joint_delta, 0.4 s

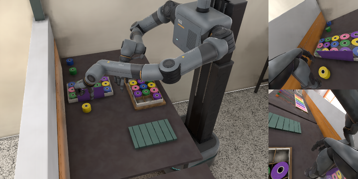R joints 26 48 -47 129 35 -69 30, 481 -54 123, 0 -1 -100, 77 64 0, 41, tips 17 7 124, 27 85 125, 6 44 74, -13 40 67. L joints 75 21 -72 57 83 -46 -6, 702 -68 119, -1 0 -100, -58 81 0, 41, tips 17 -7 123, 27 -85 125, 6 -44 75, -13 -40 67. Torso joints 659. Base. Camera 876 942 997, -32 -69 -65, -90 43 -1

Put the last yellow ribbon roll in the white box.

R502500501500502498500500t500500500i500501500m500500500r500500500 L499499504499499497499500t500500500i500500500m500500500r500500500 T467 B500500500
